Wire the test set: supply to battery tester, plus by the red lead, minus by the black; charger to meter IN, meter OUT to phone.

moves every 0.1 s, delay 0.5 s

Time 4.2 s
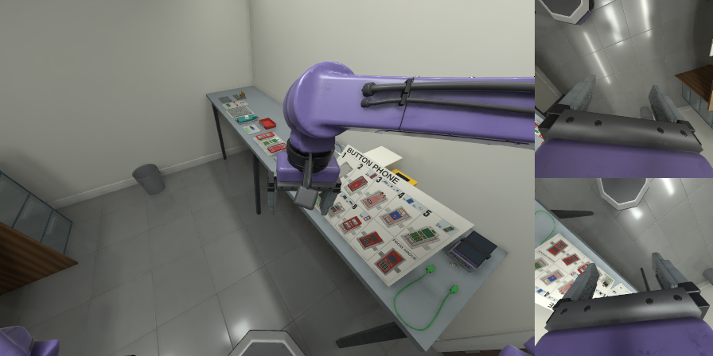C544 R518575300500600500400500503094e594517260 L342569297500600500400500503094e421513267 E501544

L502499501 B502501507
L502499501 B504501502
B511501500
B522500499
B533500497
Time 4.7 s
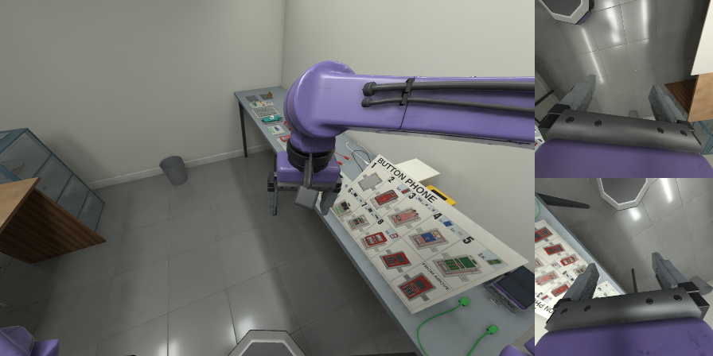C544 R518575300500600500400500503094e594517261 L342569297500600500400500503094e420513266 E501544

B542500496
B550500497
B557500496
B563500497
B567500497
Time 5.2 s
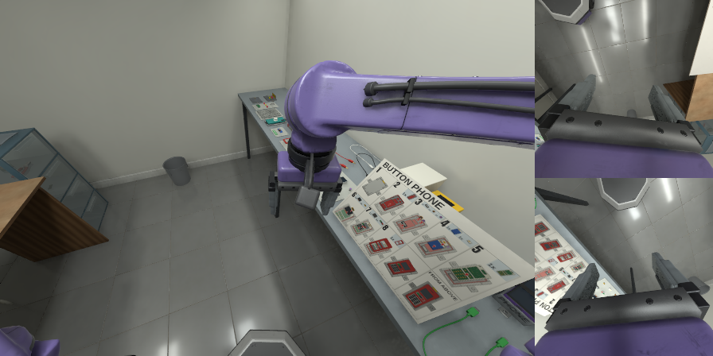C544 R518574300500600501400500503094e593517262 L342568298500600501400500503094e420513266 E501544

B571500497
B572499497
B572499497
B570499499
B568500500
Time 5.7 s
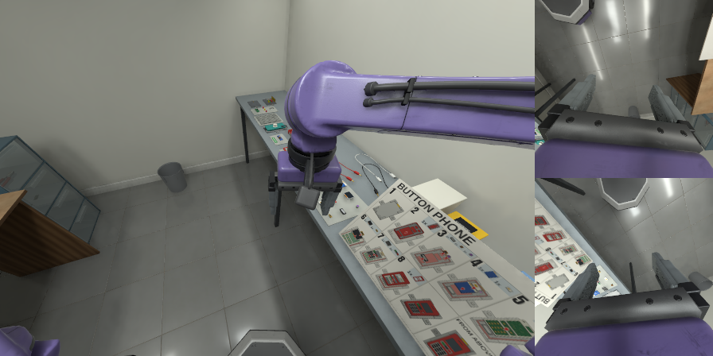C544 R518574300500600500400500503094e593517259 L342568298500600500400500503094e420513264 E501544

B563500500
B556500500
B549500499
B541500500
B532500500
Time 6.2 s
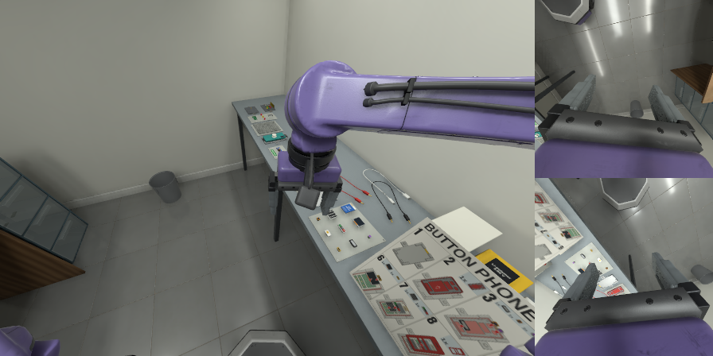C545 R518575300500600500400500503094e593517262 L342569298500600500400500503094e420513266 E501544

B521500500
B511500500
R500499496 B504500498
B501500494
B501500487
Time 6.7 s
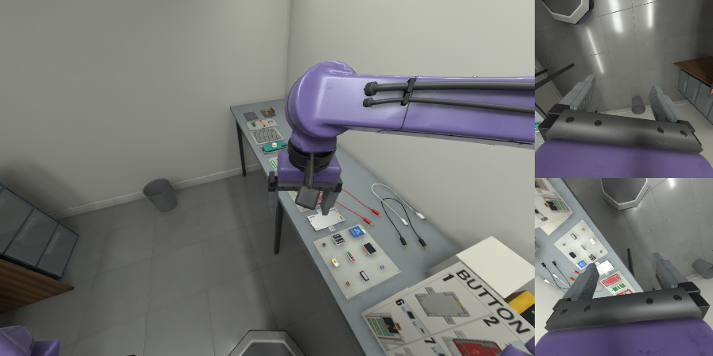C545 R518575300500600500400500503094e593517259 L342569298500600500400500503094e420513264 E501544

B502499479
L501500503 B503499470
R502501502 B503499462
B504499456
L501499500 B505499449
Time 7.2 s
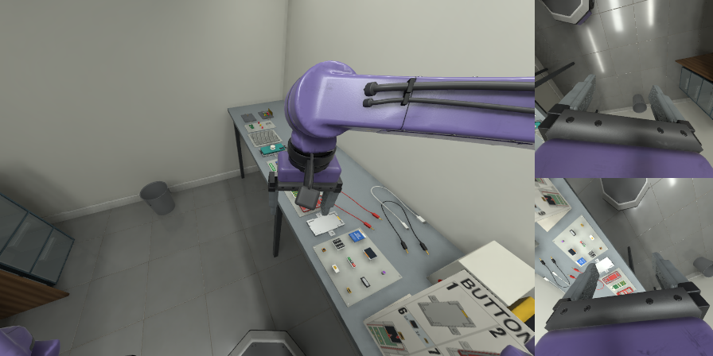C544 R518575300500600500400500503094e593517263 L342569298500600500400500503094e420513267 E501544

B506499443
L501500502 B506499437
B506499432
B507499428
B508499423
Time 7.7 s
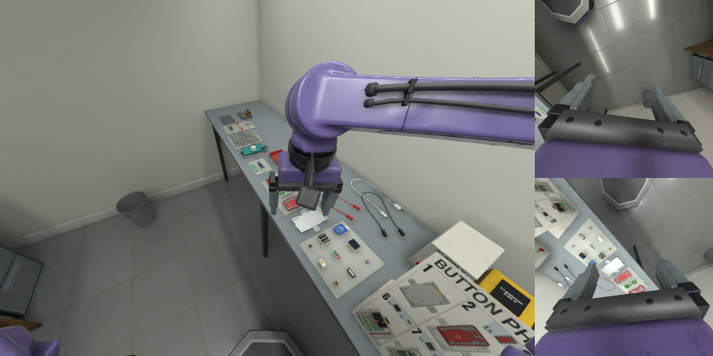C544 R519575300500600500400500503094e593517263 L342569298500600500400500503094e419513265 E501544

B508499420
R501500500 B508499417
L501500500 B508499415
L501500500 B508499413
B508499412
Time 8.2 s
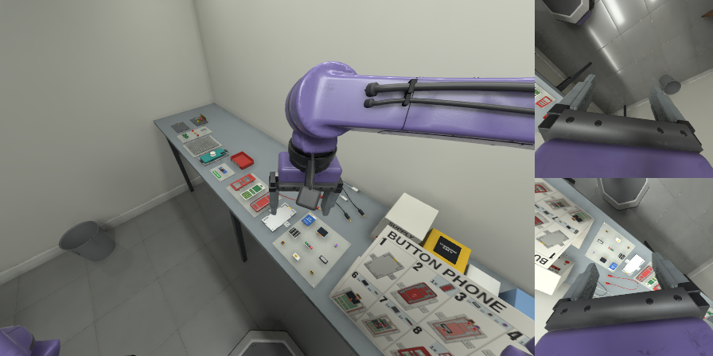C544 R519575300500600500400500503094e592517264 L342569298500600500400500503094e419513264 E501544

B508499412
L501499500 B508499412
B508499413
B508499415
B508499418
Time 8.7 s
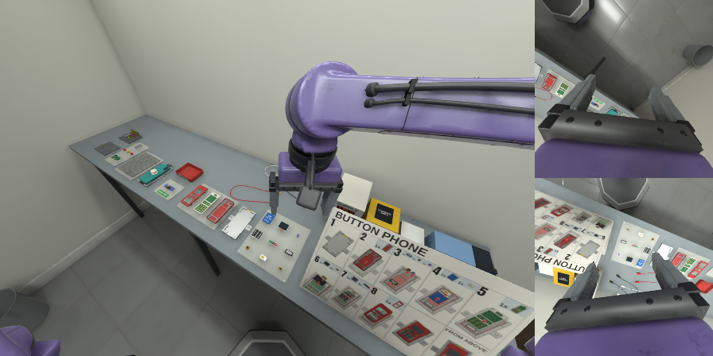C544 R519575300500600500400500503094e594517262 L342569298500600500400500503094e420513266 E501544

B508499421
B507499425
B506499429
L500500498 B506499434
B506499439
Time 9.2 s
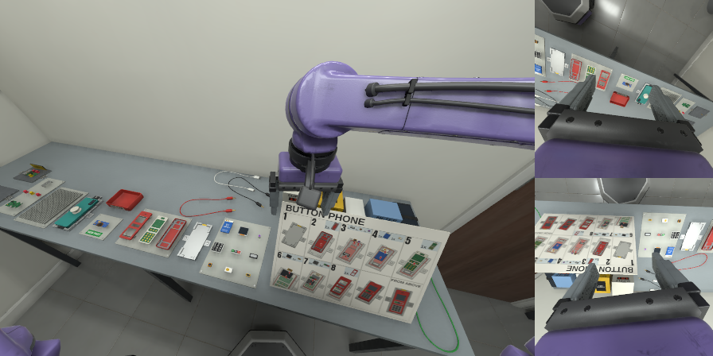C544 R519575300500600500400500503094e592517264 L342569299500600500400500503094e418513264 E501544

B505499446
B504499452
L499499499 B504499458
L499499498 B503499465
B502499473
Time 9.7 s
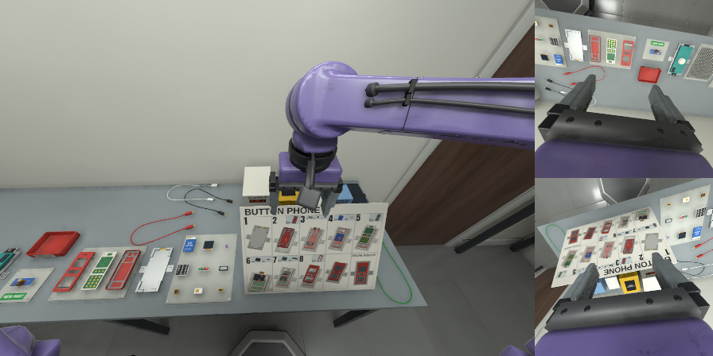C544 R519575300500600500400500503094e592517264 L342569299500600500400500503094e419513265 E501544

B501499480
R499499499 L499500498 B501499487
L499500498
R499500500
R499500500
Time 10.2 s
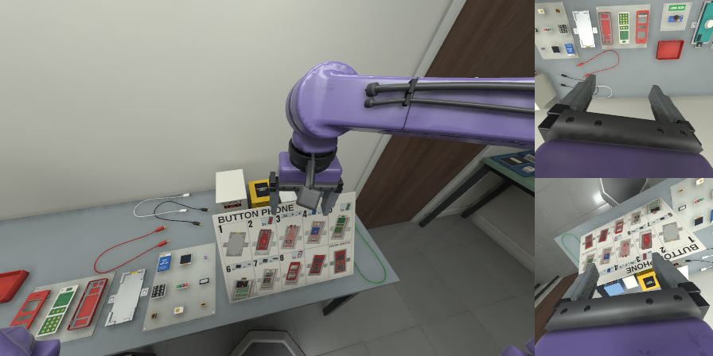C544 R519575300500600500400500503094e593517262 L342568298500600500400500503094e419513266 E501544

hold
L500500500
hold
hold
hold
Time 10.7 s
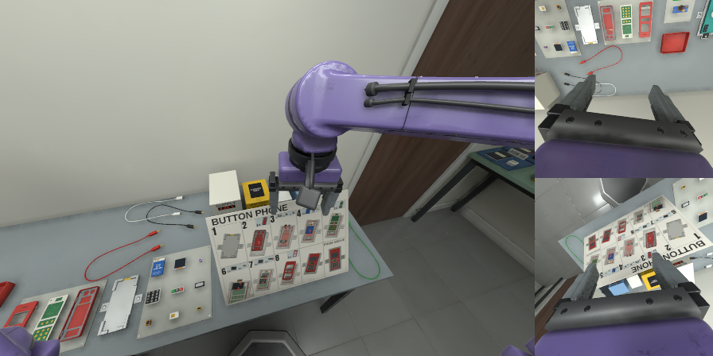C544 R519575300500600500400500503094e593517262 L342568298500600500400500503094e420513266 E501544

B500500500 E503501
E521508
E552519
E584532
E603539
E601538
E577529
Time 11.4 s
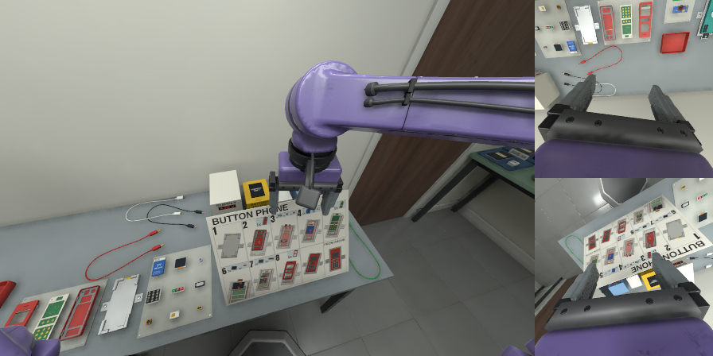C545 R519575300500600500400500504094e594517262 L342568299500600500400500504094e420513267 E501544

hold
hold
hold
hold
hold
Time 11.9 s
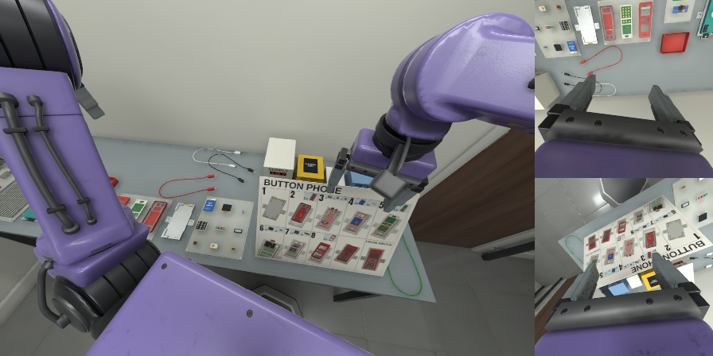C554 R549571288500600500411500545094e601513222 L387565361500600500411500545094e445509299 E526554

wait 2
R501501503501495501460 L504507504500505500460
R501502506501490503460 L507515508500511500460
R502504510502483504471 L512525514500518500460
R503505512502479506500 L514531517500522500472
R503506514503477506500 L516534520500524500500
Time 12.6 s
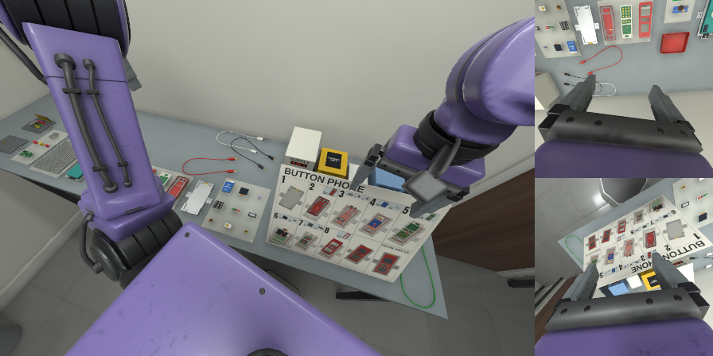C556 R555570283500600500416500554094e600512212 L403564373500600500416500554094e453508306 E532556

R503506514502477507500e517520512 L516535520500524500500
R502506513502477507500e515521514 L516535520500525500500
R502506512501476507500e514521514 L516535519500525500500
R503506512501476507500e511519514 L517535519500525500500
R503505512501476507500e509518515 L517535520501525500500
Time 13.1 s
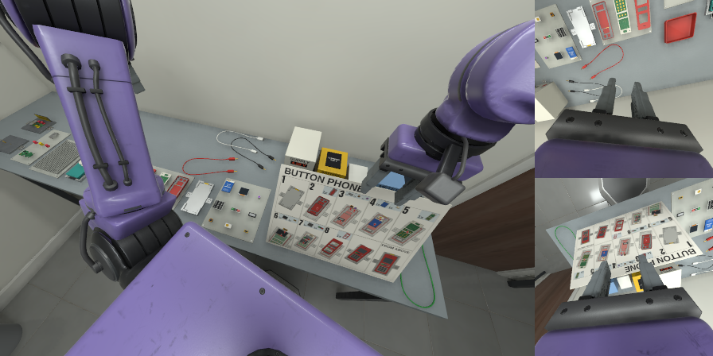C556 R556571287495600502408495538050e602515214 L406572377500600500428500570030e453509308 E532556

R503505512500477507500e508518516 L517535520501525500500
R502505512500477507500 L516535520501525500500
R502506512499476506500 L516535519500525500500e501517517
R503506512499476506500 L516535520500525500500e501519517
R503506511498476506500 L516535520500525500500e500520517
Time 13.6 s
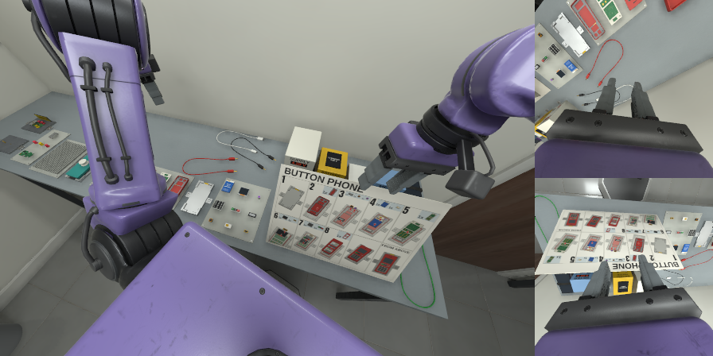C556 R557573292485599500401485505050e608523220 L413586385500600499457501590030e453514313 E532556

R503506511498476507500 L516535520500525500500e499521516
R503506511497476506500 L516535520501524500500e498521516
R504505511497477506500 L516535519501524500500e498522516
R504505510496477506500 L516535519501524500500e498523516
R504505510496477505500 L516535520500525500500e498526516
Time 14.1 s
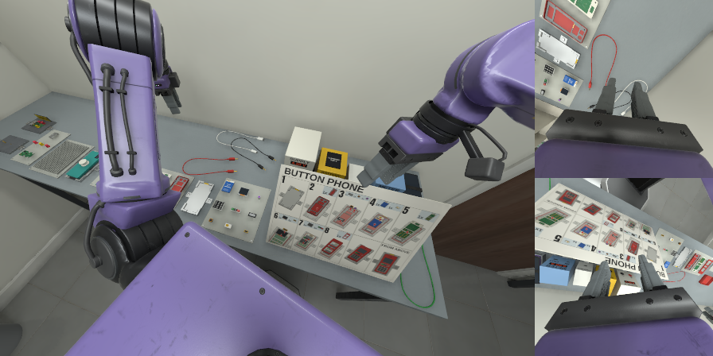C556 R558576297477597493407476472050e611530227 L420600393500600500491500600030e454520320 E532556

R504506510496476505500 L517535520500525499500e498529516
R505506511496476505500 L517535520500525499500
R505505511495476505500 L516535520501525499500
R505505510495476504500 L516534520501525500500
R505505510494476503500 L516535520501525500500
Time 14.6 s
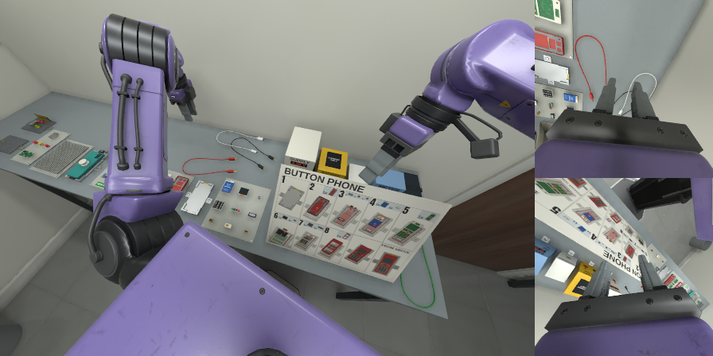C556 R559578301473594480424466445050e609536235 L426615401500600500526500597030e453529327 E532556

R505506510494477503500 L516535519500524500500
R505509510495479502500 L516539515500521500500
R505514508496481502500e479502518 L515540511501518500500
R504518505497487501500e486503512 L512536504501512500500
R503520502498492501500e492502507 L508527500
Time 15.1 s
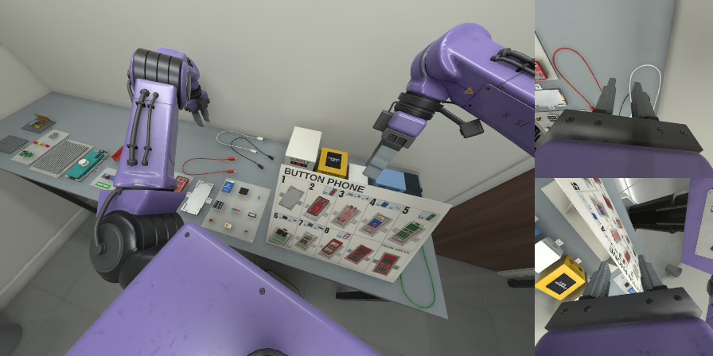C556 R561579305475591466446458427050e603539245 L433628409500600500555500583030e452542333 E532556

R502515501 L505516498
L503509498
hold
hold
hold
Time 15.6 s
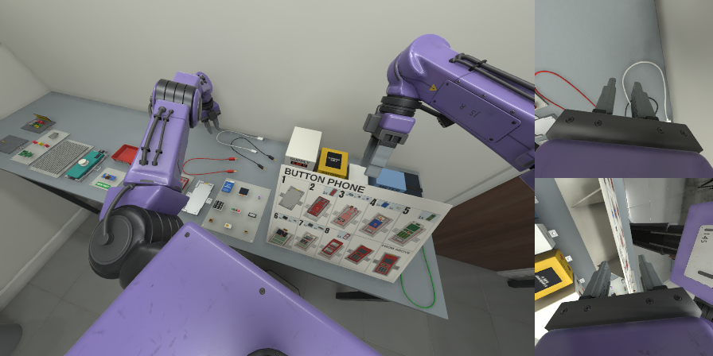C556 R563584309483587454471451418050e594540253 L439643414500600500577501564030e452557337 E532556

hold
hold
R498508495 L500511498500503500494
R496517490 L501523496500505500500
R495525486 L501529496500505500500
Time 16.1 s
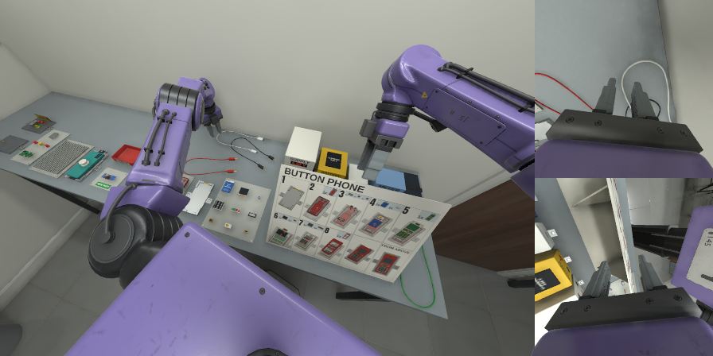C556 R564588309484587452473450418050e594541254 L440648414500600500578500563030e453560338 E532556

R494528485 L501526498500504500500
R494529484 L500516499
R494528484e516517494 L500508499
R495523486
R496518489
R498511494
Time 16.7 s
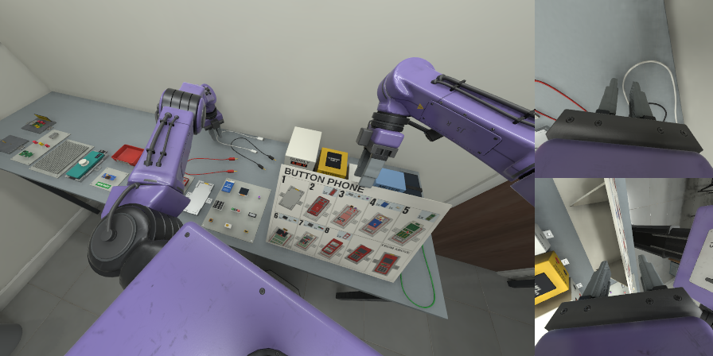C556 R562593306484587453473450418050e597543253 L441655413500600500581500559024e453563338 E532556

R499506497 L500500500
hold
R500500500500500500460
R500500500500500500460
R500500500500500500461
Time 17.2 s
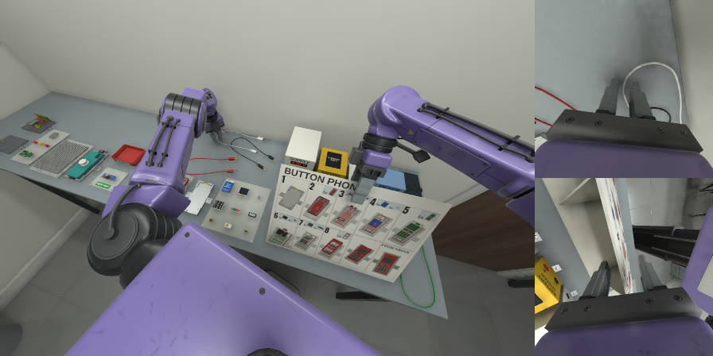C556 R560602301484587453473450418050e602548250 L440658413500600500581500558024e452566338 E532556

hold
hold
hold
L500501500
L500503500
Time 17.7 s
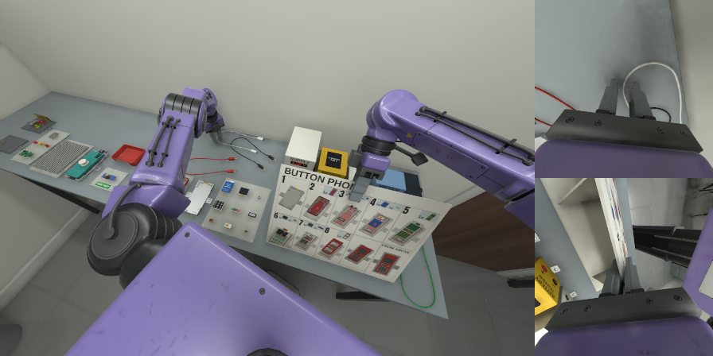C556 R560604300484587453473450418007e603549250 L441658413500600500581500558024e452566338 E532556

L500505500
L500505500
L500505500
L500506500
L500506500
L500500500
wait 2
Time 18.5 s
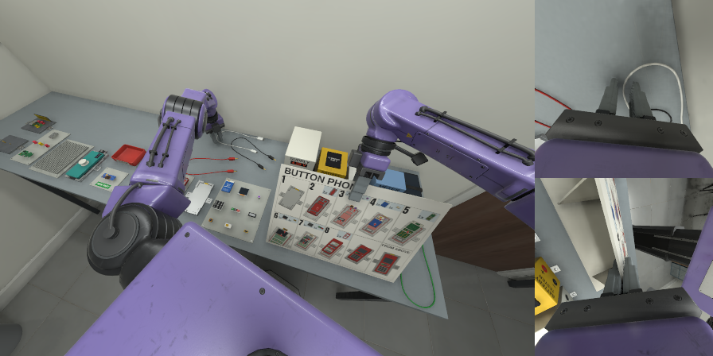C556 R560604300484587453473450418007e603549250 L440659413500600500581500558024e452567338 E532556

hold
hold
hold
hold
L501500500500500500476
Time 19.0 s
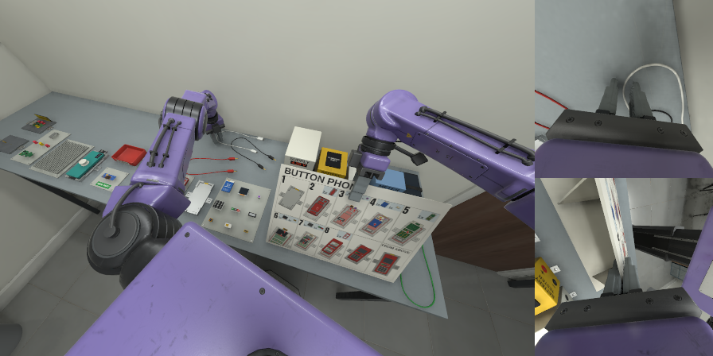C556 R560604301484587453473450418007e603549251 L440659413500600500581500558024e452568339 E532556

hold
hold
hold
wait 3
Re500500500 Le492498500
Le487497499
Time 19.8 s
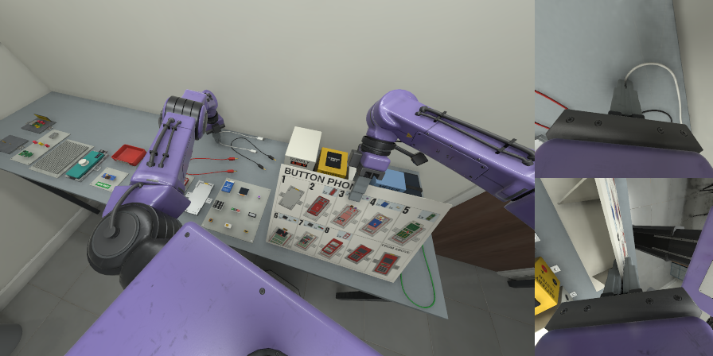C556 R560604301484587453473450418007e603549250 L441659413500600500581500558002e452568338 E532556

Le481497499
Le480499499
Le482499498
L500500500e481501498
Le483502498
Le482504498
Le483505498
Re500500500 Le483507497
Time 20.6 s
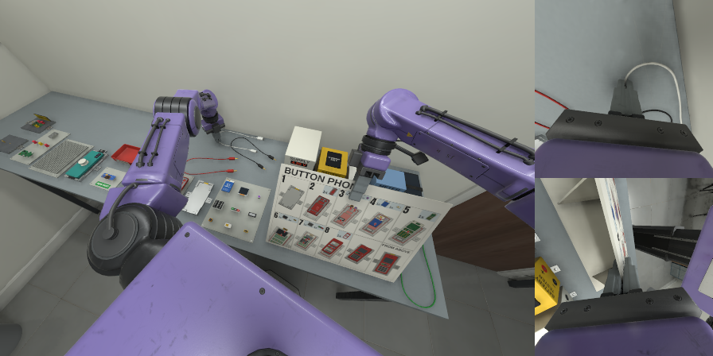C556 R560603301484587453473450418007e603549250 L441659413500600500581500558002e447566338 E532556

Le485509497
Le486510496
Le487510497
Le484513496
L500500500e482516495
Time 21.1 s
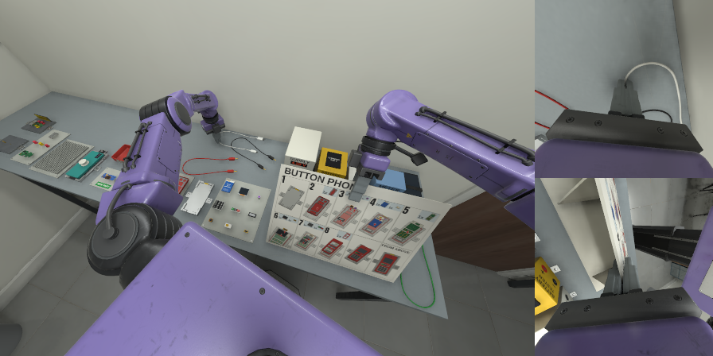C556 R560604300484587453473450418007e603549250 L441660413500600500581500558002e440568337 E532556

Le487513496
Le490513497
Le491513496
R500497498 L501496500
R499485492 L505483498e486500496
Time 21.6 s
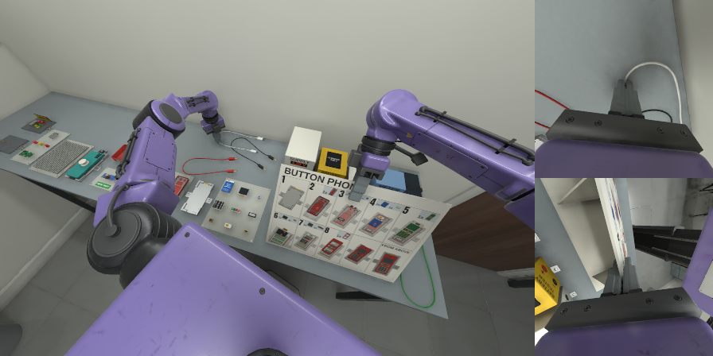C556 R560604301484587453473450418007e603549250 L441659413500600500582500558002e435571336 E532556

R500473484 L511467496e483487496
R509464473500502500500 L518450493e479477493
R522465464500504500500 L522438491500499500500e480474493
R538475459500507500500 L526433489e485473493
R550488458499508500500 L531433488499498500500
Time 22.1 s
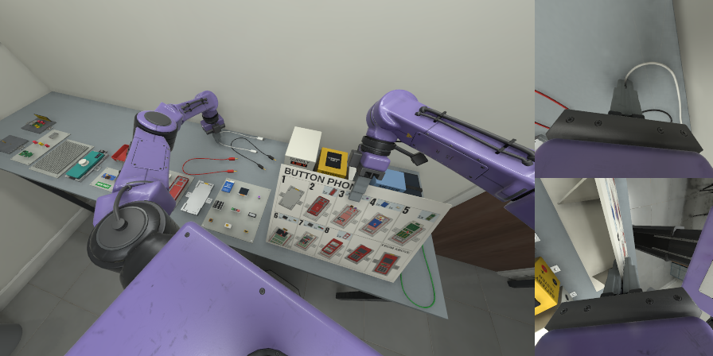C556 R560604300484587453473450418007e603549250 L441659413500600500581500558002e430576334 E532556

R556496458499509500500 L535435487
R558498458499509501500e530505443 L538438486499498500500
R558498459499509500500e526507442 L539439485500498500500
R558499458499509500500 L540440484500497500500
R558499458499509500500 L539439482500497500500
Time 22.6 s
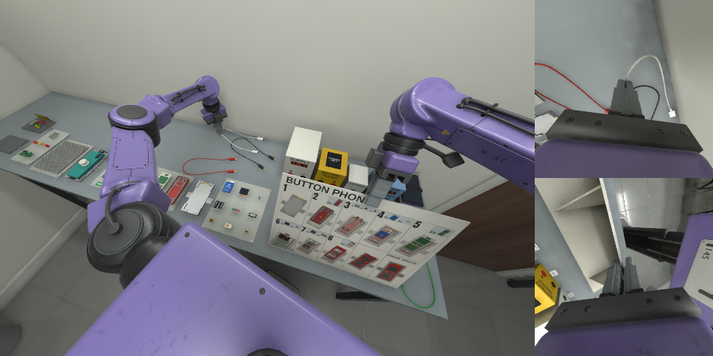C556 R565593290483587454470451418009e610542239 L448641410500600500581500559002e423568332 E532556

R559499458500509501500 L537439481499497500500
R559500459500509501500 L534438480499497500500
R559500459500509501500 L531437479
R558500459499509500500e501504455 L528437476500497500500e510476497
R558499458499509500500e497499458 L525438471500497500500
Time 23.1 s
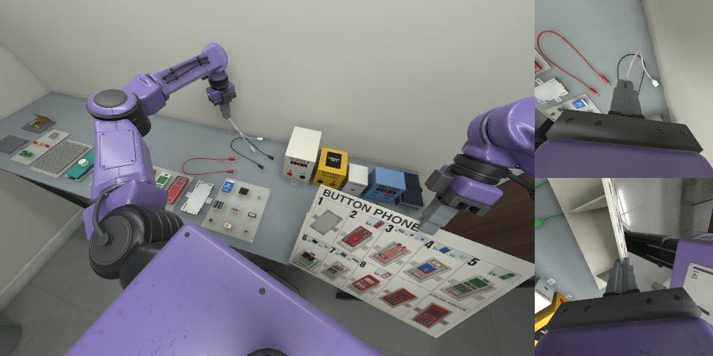C556 R585591275478587456461451422002e621542216 L460617405500600500579500561002e422559331 E532556

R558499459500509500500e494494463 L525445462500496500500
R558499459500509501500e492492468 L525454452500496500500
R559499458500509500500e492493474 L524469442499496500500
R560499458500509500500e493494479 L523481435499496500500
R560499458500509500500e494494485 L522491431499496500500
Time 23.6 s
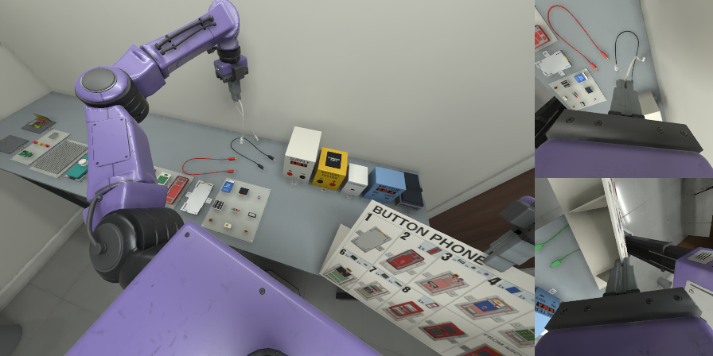C556 R611591256472587459450451429002e624545195 L476589396500600500577500564002e426548330 E532556

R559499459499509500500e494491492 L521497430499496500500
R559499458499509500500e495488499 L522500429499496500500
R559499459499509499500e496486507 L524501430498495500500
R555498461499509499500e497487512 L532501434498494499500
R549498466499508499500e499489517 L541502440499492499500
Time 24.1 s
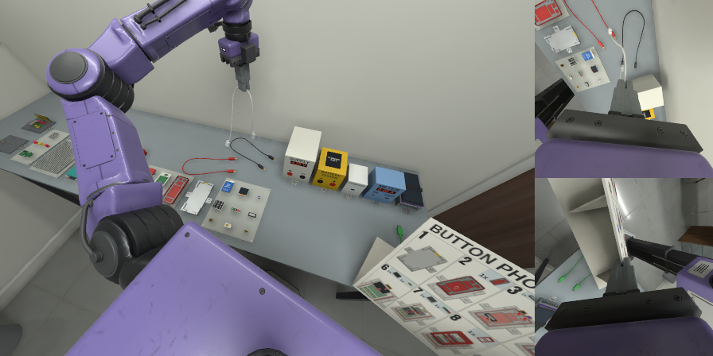C556 R635591239467587463442450435002e621543182 L486572377500600501573499569002e423540326 E532556

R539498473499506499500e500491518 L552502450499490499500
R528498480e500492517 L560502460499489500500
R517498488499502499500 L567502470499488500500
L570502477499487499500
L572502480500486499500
